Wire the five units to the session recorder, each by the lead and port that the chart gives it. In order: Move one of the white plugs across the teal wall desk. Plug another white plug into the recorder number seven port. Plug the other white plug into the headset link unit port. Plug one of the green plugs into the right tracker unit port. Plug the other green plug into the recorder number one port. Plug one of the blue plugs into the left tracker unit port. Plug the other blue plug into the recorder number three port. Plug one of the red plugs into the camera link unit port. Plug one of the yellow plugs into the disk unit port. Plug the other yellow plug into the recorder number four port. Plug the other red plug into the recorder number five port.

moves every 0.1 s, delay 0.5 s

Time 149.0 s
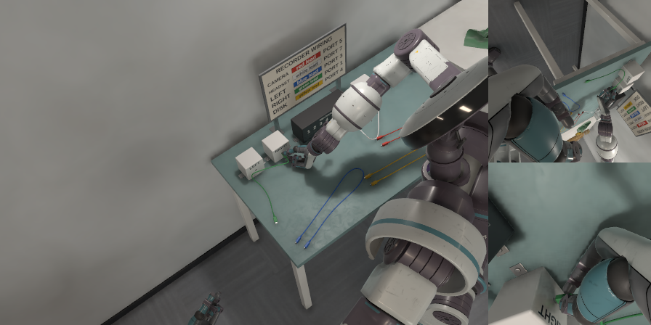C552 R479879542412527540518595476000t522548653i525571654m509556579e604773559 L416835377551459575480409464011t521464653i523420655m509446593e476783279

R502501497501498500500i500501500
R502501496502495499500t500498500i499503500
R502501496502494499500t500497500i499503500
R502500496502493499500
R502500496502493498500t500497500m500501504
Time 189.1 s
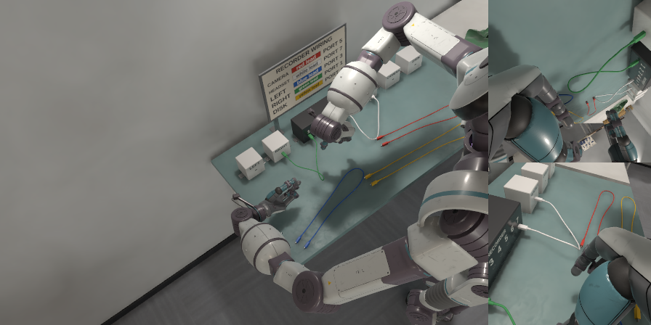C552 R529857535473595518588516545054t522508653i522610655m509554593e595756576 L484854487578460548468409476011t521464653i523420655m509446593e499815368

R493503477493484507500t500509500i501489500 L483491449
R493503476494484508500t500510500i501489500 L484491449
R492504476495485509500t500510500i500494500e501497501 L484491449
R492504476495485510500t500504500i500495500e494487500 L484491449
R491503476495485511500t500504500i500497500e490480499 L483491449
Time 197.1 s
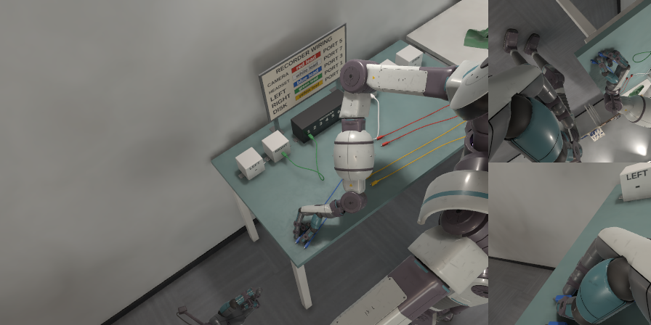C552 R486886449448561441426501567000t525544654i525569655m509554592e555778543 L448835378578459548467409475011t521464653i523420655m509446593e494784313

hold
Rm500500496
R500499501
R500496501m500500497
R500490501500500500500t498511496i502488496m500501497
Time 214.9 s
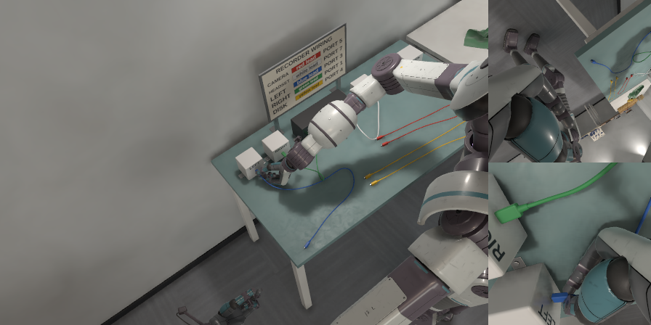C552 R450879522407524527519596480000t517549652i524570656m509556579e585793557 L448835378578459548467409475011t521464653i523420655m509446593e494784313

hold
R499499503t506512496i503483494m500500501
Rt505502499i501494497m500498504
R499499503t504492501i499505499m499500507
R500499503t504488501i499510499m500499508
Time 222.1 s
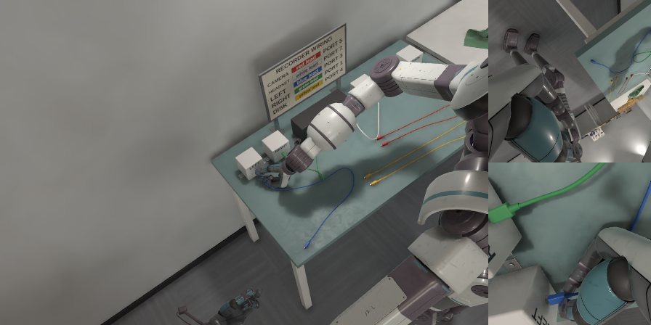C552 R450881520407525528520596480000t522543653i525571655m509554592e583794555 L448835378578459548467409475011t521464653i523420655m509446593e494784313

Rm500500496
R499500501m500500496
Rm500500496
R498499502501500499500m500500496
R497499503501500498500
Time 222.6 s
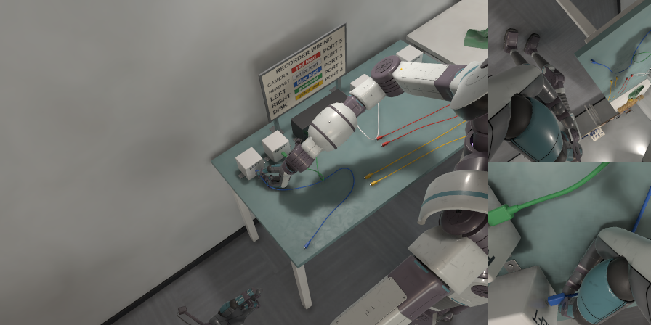C552 R450881520407524528519596479000t521545653i525568656m509554590e584795555 L448835378578459548467409475011t521464653i523420655m509446593e494784313

R496498504501500498500m500500496
R496498505502500498500
R495499506m500501498
R495500508
R495500509m500502499
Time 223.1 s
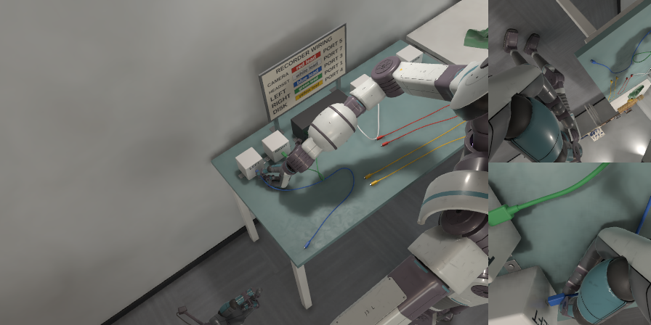C552 R450881520407524528519596480000t521545653i525568655m509554583e584795555 L448835378578459548467409475011t521464653i523420655m509446593e494784313

R494499510
R494499509
hold
hold
hold
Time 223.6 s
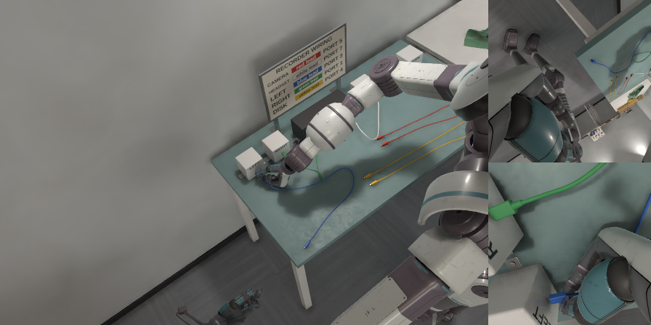C552 R450881520407526528521596481000t520547652i524569656m509555579e582794555 L448835378578459548467409475011t521464653i523420655m509446593e494784313

hold
hold
R499501503t503508498i502488496
R500501502t500501500i500499500
Rt500499500i500501500
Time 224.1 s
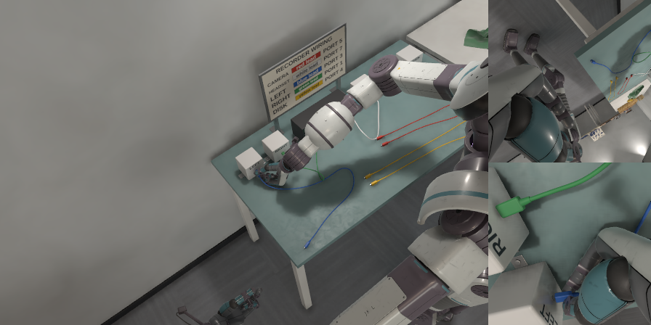C552 R448880522408526528521596481000t517548652i524570656m509556579e582793555 L448835378578459548467409475011t521464653i523420655m509446593e494784314

R500501500
R503501497501500499500t501499500i500500499
R506500495501500498500i500501500
R507500493501500498500t501497500i500504500
R506500494t503492500i499508499m500498504
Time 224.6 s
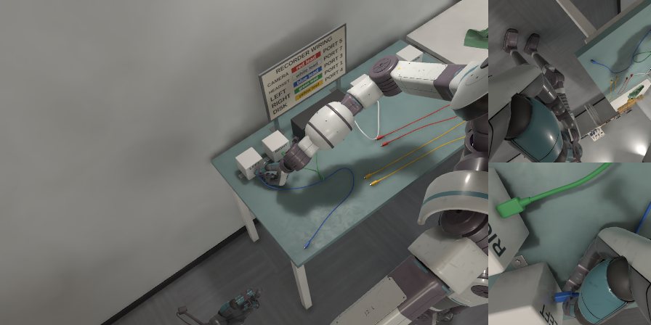C552 R449880522408525528521596481000t516547652i524572656m509556579e582793555 L448835378578459548467409475011t521464653i523420655m509446593e494784313

Rt503493501i499505499m500499504
R501500499t503496501i500502499m500499509
R500500500500500499500t502500501i500499500m500500505
hold
Rm500500503
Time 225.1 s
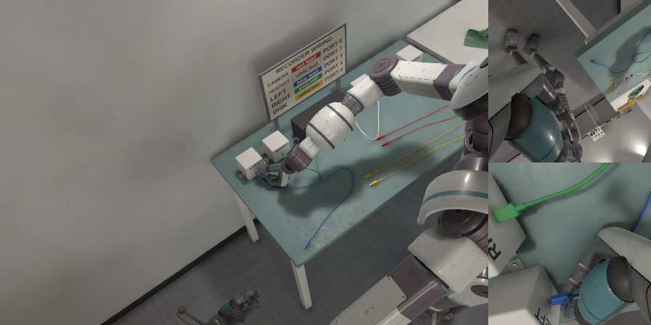C552 R451881521408527529523596483000t517545652i524573656m509556579e582793555 L448835378578459548467409475011t521464653i523420655m509446593e494784313

Rt500501500
R500499500500500501500t500502500i500497500m500500505
R499499500499500502500t500506500i500494500m500500504
R498500501498500503500i501494500
R499501501498500503500t500505500i501494500
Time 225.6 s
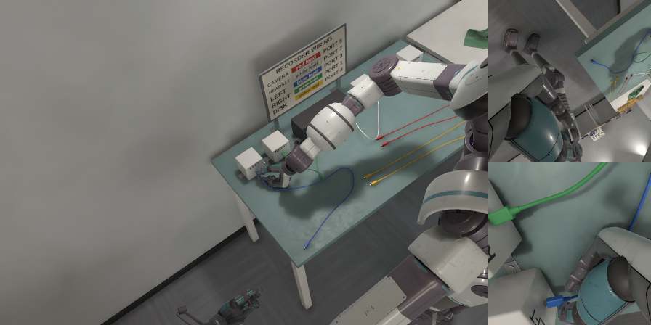C552 R451881520408528529524596483007t521538653i524577655m509554587e582793555 L448835378578459548467409475011t521464653i523420655m509446593e494784313

R500501501499500502500t500505500i501494500
R500501501499500502500t500505500i500496500
R500501501499500502500t501506498i501493498
R499501501t502515495i503483494m500500497
Rt503522492i504476491m500499496
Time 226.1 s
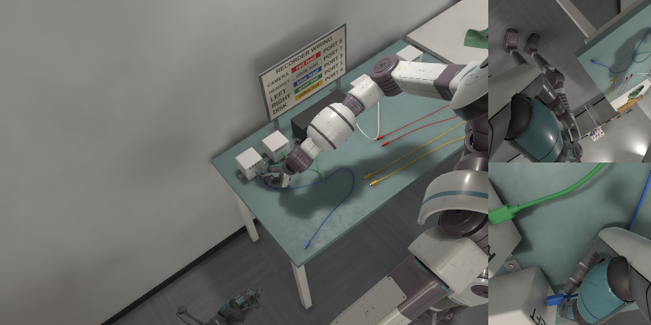C552 R451880520408526528521596481000t521543653i524572655m509554593e583794555 L448835378578459548467409475011t521464653i523420655m509446593e494784313

R499500502t503524492i504476491m500500496
Rm500500496
Rt504518494i503481493m500500496
Rt503512496i500483494m500500496
Rt503509497i501485495m500500497
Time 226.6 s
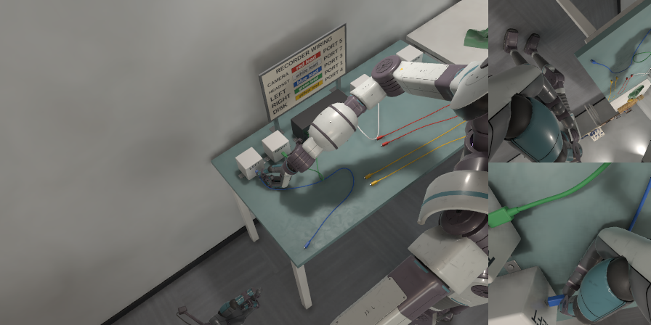C552 R451881520407524528518596479000t521546654i525568656m509554592e585795556 L448835378578459548467409475011t521464653i523420655m509446593e494784313

R498500501t504504499i502491497m500500501
R499500500t503495500i500501499m500500506
Rt502490501i498508499m500501508
Rt502490501i498509499m500501507
R500500499501500499500t502492500i499508499
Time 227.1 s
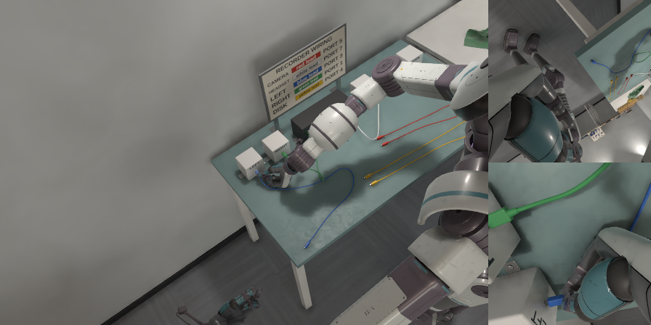C552 R451881520407524528518596479000t518551652i524568656m509554585e585795556 L448835378578459548467409475011t521464653i523420655m509446593e494784313

R501500498502500497500t501497500i500503500
R502501498502500496500
R502502499502500496500
Rt500501500m499501501
R501501500
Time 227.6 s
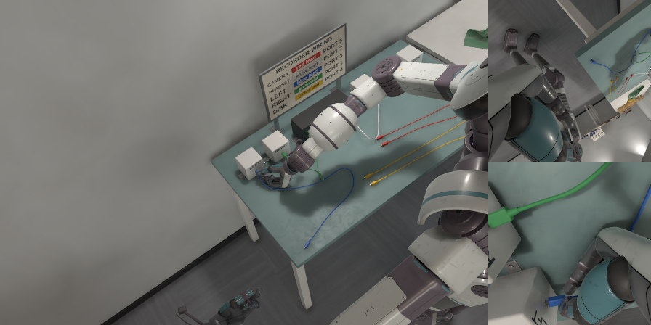C552 R451881520407523528518596480002t521542653i524574655m509554591e585795556 L448835378578459548467409475011t521464653i523420655m509446593e494784313

R501501500501500500500
Ri500499500
R499501501t500502500m500501501
R497501501499500502500t500505500i500495500
R494502501499500504500t500505500
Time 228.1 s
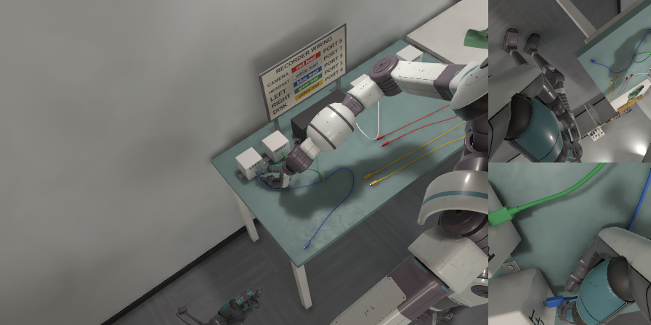C552 R451881519408528529524596482006t522539653i524577655m508554592e582793555 L448835378578459548467409475011t521464653i523420655m509446593e494784313

R495502501499500504500t500505500i501495500
R497502501499500503500t500505500i501495500
R499502501499500503500t500505500i501495500
R499502501t500504499i500495499m500501500
R498502501500500502500t501512496i502488496m500501497
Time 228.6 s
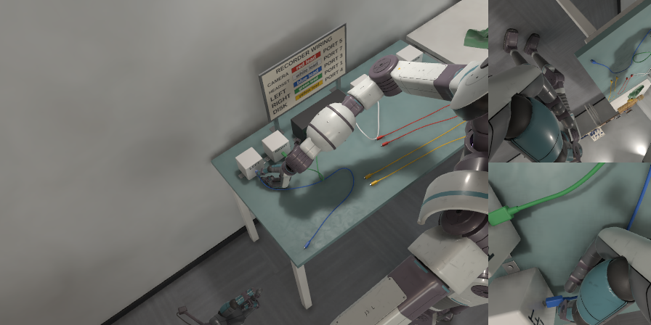C552 R451881519408528529523596482003t522541653i524576655m508554593e582794555 L448835378578459548467409475011t521464653i523420655m509446593e494784313

R498502502t502518494i503482494m500500496
Rt502519493i503482493m500500496
Rm500500496
Rt503518494m500500496
Rm501500496
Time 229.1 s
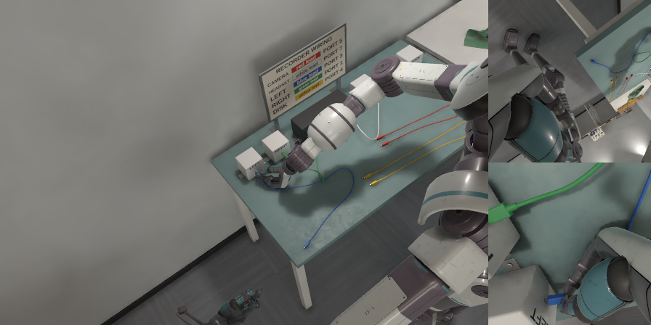C552 R450881520407524528519596479000t521546654i524571656m508554592e584795555 L448835378578459548467409475011t521464653i523420655m509446593e494784313

Rm501500496
R500499503501500498500
R501497504502500496500m500501497
R501496505503500495500
R501497507503500495500
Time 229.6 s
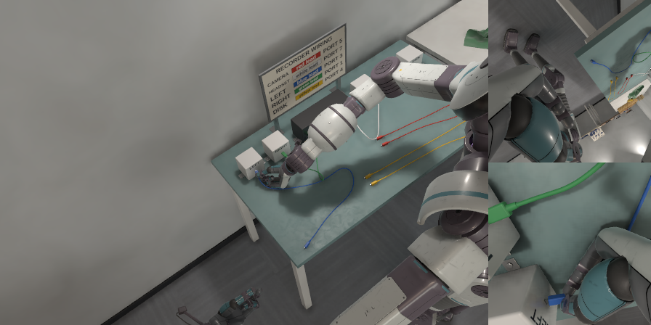C552 R450881520407523528518596480000t520548653i524569655m508554585e584796555 L448835378578459548467409475011t521464653i523420655m509446593e494784313

Rm500501498
R498499506501501499500
hold
hold
hold
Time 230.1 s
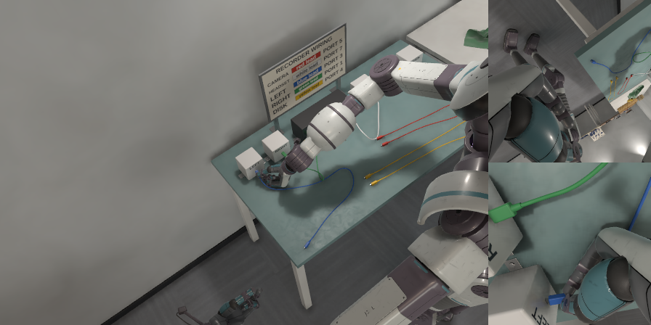C552 R451880520408527528522596482000t519549653i524570655m509555580e582793555 L448835378578459548467409475011t521464653i523420655m509446593e494784313

R498500507498501503500
R499499507497501505500
R499498508502500499500
R498496507507500492500
R496497507e486488499
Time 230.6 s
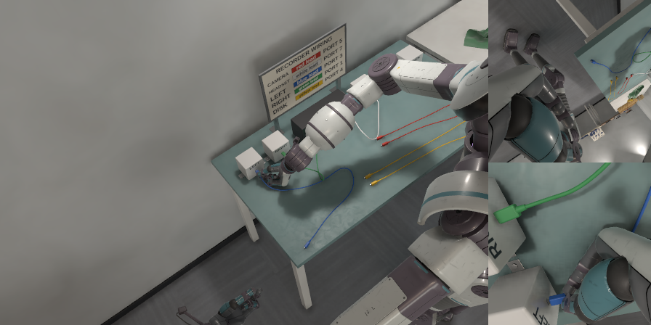C552 R451880521409529528525595484000t519550653i524570655m509556578e582792555 L448835378578459548467409475011t521464653i523420655m509446593e494784313

R496500507500501500500
hold
hold
R496499507
hold
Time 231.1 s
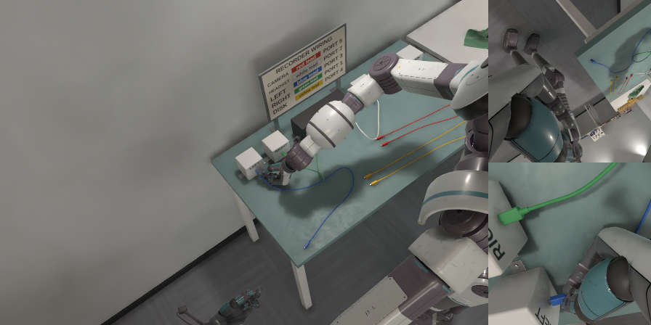C552 R452879521409530529527595485000t518551652i524571655m509556578e581791556 L448834378578459548468409475011t521464653i523420655m509446593e494784313

hold
hold
R496498507
R495497507
R494496507
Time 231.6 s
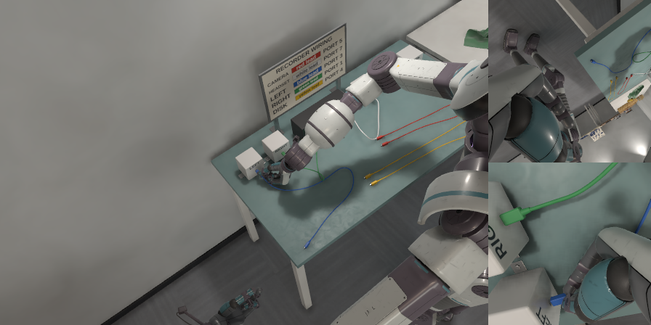C552 R452879522409530529527595485000t518551652i524571655m509556578e581790556 L448834378578459548467409475011t521464653i523420655m509446593e494784313

R494496507
hold
R494498508
R493499509
hold
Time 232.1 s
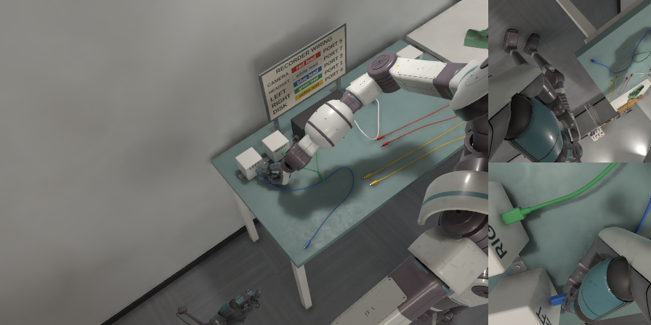C552 R452879522409531529527595485000t518551652i524571656m509556578e581790556 L448835378578459548467409475011t521464653i523420655m509446593e494784313

hold
R495499507
hold
hold
R497499504
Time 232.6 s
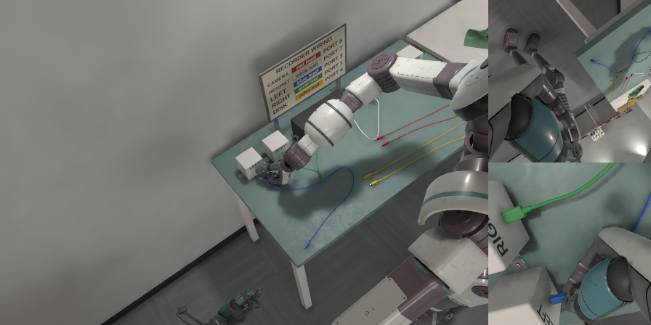C552 R452879522409531529527595484000t519552652i524572656m509556578e580790556 L448835378578459548467409475011t521464653i523420655m509446593e494784313

R498499502
R500500500
R501500499
R501500499500500501500
hold
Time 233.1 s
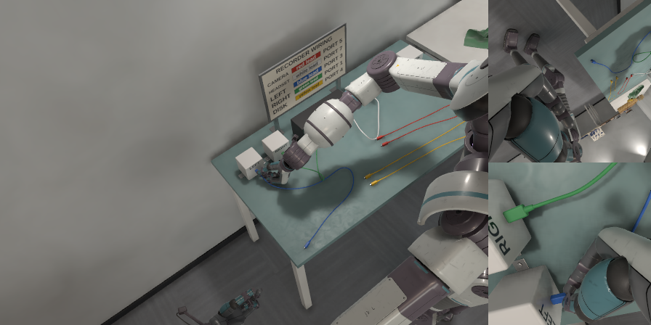C552 R451879522409531529527595485000t519552652i524572656m509556578e580790556 L448835378578459548467409475011t521464653i523420655m509446593e494784313

hold
R500499500t503514495
R499498501t503507497i502488496m500500502
Rt502495500i500500499m499498509
R501497501t502487501i499509500m499500509
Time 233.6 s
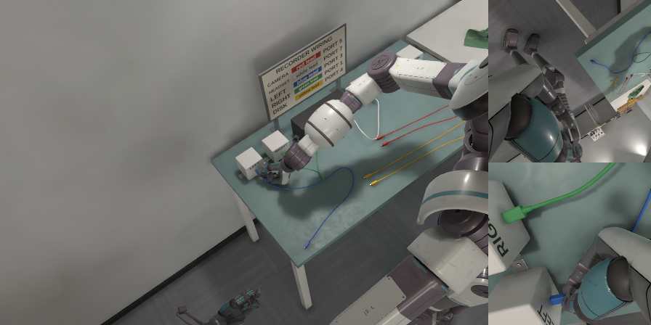C552 R451879522409530529526595485000t519551653i524570655m509556578e581790556 L448835378578459548467409475011t521464653i523420655m509446593e494784313

R502497502t502486501i499510500m500499510
R504498502i499509499m500500507
R505500500t500496500i499504500
R506500499i500501500
R509498499i500499500
R513497500
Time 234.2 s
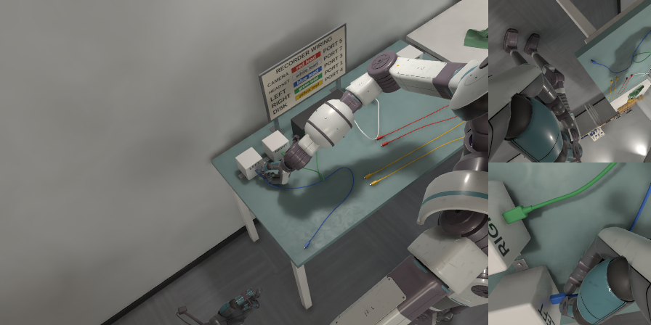C552 R452878522409530529526595485003t521542653i524576655m508555587e581790557 L448835378578459548467409475011t521464653i523420655m509446593e494784313

R516493500
R518489498
R520483495502500498500
R521480493504500496500
R521476488506499493500
